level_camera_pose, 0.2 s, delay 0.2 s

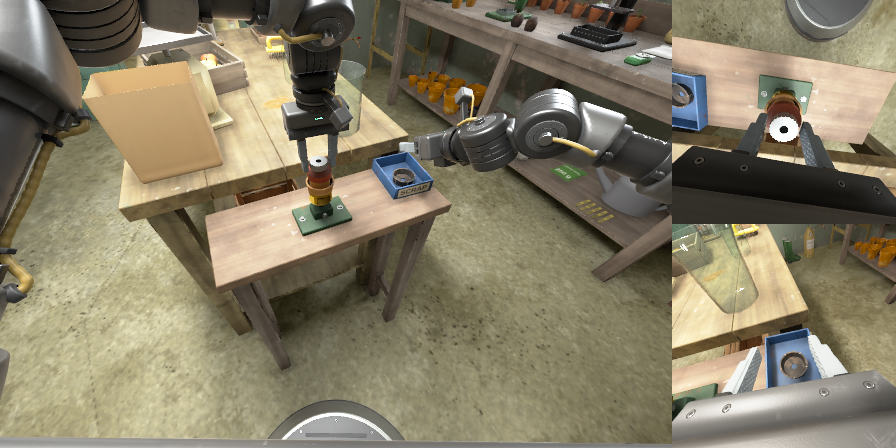R 196 361 565, -28 52 80, 94 0 33, 66. L -36 334 456, 0 100 0, -95 0 -32, 46. Camera 499, 0 76 65, 100 0 0
R549590391472552580594500533066 L491583364500600500405500468046

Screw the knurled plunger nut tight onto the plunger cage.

L491583364500600499477499403046
